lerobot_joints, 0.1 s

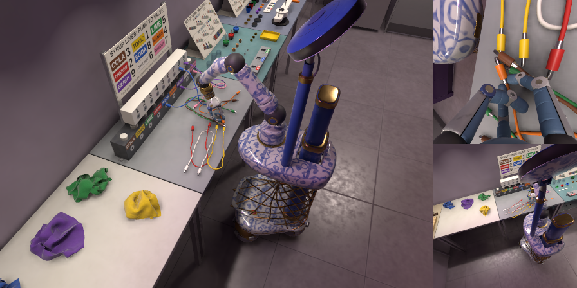R joints -3 36 -18 106 12 73 -6, 373 -46 874, -53 15 -84, 81 -22 -55, 23, tips 0 28 102, 9 7 143, -17 5 147. Torso joints 497. Base. Camera -143 1226 2169, 27 -62 -74, -92 -39 -1
{"j1.pos": -3.2, "j2.pos": 36.0, "j3.pos": -17.8, "j4.pos": 106.4, "j5.pos": 11.7, "j6.pos": 73.1, "j7.pos": -5.8, "grip.pos": 16, "thumb_x.pos": 0.0, "thumb_y.pos": 28.1, "thumb_z.pos": 102.3, "index_x.pos": 9.1, "index_y.pos": 7.5, "index_z.pos": 142.5, "middle_x.pos": -17.3, "middle_y.pos": 5.1, "middle_z.pos": 146.6, "t1.pos": 497.2, "forward.pos": 0.0, "left.pos": 0.0, "turn_left.pos": 0.0}

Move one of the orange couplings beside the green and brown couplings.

{"j1.pos": -3.6, "j2.pos": 36.0, "j3.pos": -17.9, "j4.pos": 106.4, "j5.pos": 11.4, "j6.pos": 73.3, "j7.pos": -5.3, "grip.pos": 24, "thumb_x.pos": 0.0, "thumb_y.pos": 28.2, "thumb_z.pos": 102.2, "index_x.pos": 28.1, "index_y.pos": 14.5, "index_z.pos": 148.5, "middle_x.pos": -16.8, "middle_y.pos": 5.1, "middle_z.pos": 146.5, "t1.pos": 496.9, "forward.pos": 0.0, "left.pos": 0.0, "turn_left.pos": 0.0}
